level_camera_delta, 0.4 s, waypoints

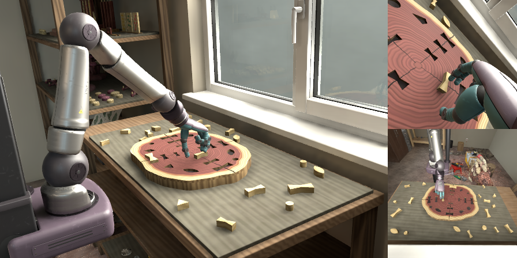R -27 500 1264, 4 100 -5, 80 0 60, 56, tips 15 11 124, 24 82 126, 6 82 125, -10 41 63, -21 39 58. Base. Camera 582, -2 31 95, 100 6 0

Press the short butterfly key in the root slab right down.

R496512495499500500499t500500500i500500500m500501500r500500503l500500501 B500500500
